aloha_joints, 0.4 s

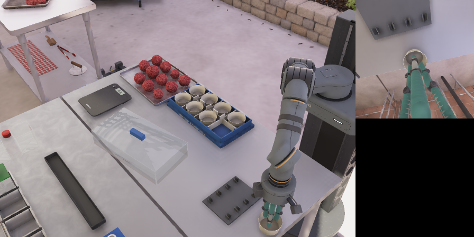R joints 28 -61 56 67 -18 67 74, 597 177 53, 0 0 -100, -87 -50 0, 26. Torso joints 785. Base. Camera 1218 541 1092, -44 -60 -66, -78 62 -5
[0.496, -1.057, 0.975, 1.166, -0.320, 1.177, 1.290, 0.20, 0.785, 0.000, 0.000, 0.000]

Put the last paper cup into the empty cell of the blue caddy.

[0.501, -1.068, 1.019, 1.168, -0.303, 1.120, 1.314, 0.30, 0.785, 0.000, 0.000, 0.000]
